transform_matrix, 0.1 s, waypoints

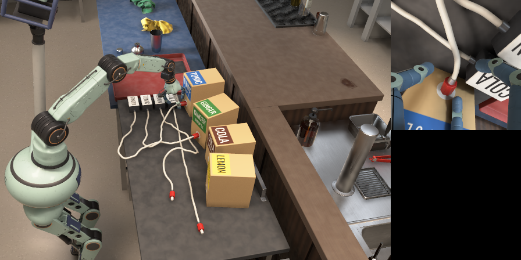R 604 336 69, 28 0 -96, -3 100 -1, 72, tips 0 -45 147, 42 16 143, -34 23 146. Base. Camera 194 -1452 1504, 21 72 -67, 97 -23 7
matrix: -0.961 -0.032 0.276 0.604 -0.032 0.999 0.002 0.336 -0.276 -0.007 -0.961 0.069; gripper: 0.072; thumb: 0.000 -0.045 0.147; index: 0.042 0.016 0.143; middle: -0.034 0.023 0.146
base: 0.000 0.000 0.000

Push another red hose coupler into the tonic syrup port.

matrix: -0.959 -0.030 0.281 0.595 -0.031 1.000 0.003 0.310 -0.280 -0.006 -0.960 0.101; gripper: 0.098; thumb: 0.000 -0.044 0.147; index: 0.061 0.037 0.142; middle: -0.049 0.026 0.146
